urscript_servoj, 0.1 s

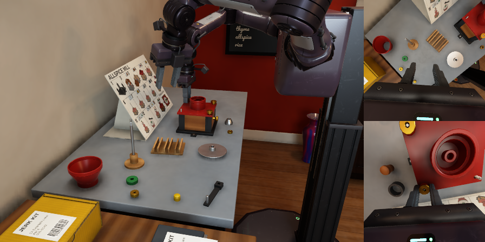R joints 105 28 -112 95 -74 11 165, 497 -124 107, 0 -1 -100, 16 99 -1, 23. L joints 152 63 -133 111 -76 27 -92, 478 295 303, 24 -19 -95, -73 -68 -5, 40. Torso joints 702. Base. Camera 253 1127 553, 19 -90 -40, -98 -21 -1
servoj([1.8291, 0.4917, -1.9620, 1.6596, -1.2961, 0.1971, 2.8818]) # right
rq_move(201) # right
servoj([2.6555, 1.1064, -2.3202, 1.9339, -1.3311, 0.4675, -1.6143]) # left
rq_move(162) # left
set_torso([0.702])
set_base([0.000, 0.000, 0.0000])

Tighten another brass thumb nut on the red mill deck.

servoj([1.8289, 0.4872, -1.9611, 1.6562, -1.2974, 0.1989, 2.8821]) # right
rq_move(178) # right
servoj([2.6556, 1.1072, -2.3206, 1.9338, -1.3311, 0.4672, -1.6151]) # left
set_base([0.000, 0.000, 0.0001])
